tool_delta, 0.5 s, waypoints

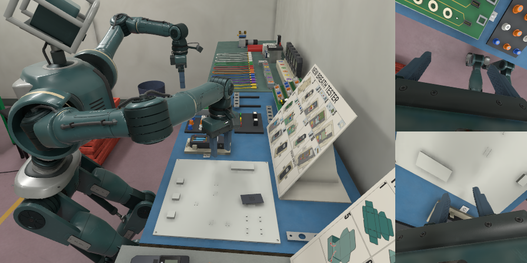R 51 499 770, 0 100 0, -79 0 -62, 45. L -86 421 1221, 0 100 0, 6 0 -100, 110. Base. Camera 567, -2 49 87, 100 5 0

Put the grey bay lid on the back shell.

R631526507500500426500 L500500500 B500500500
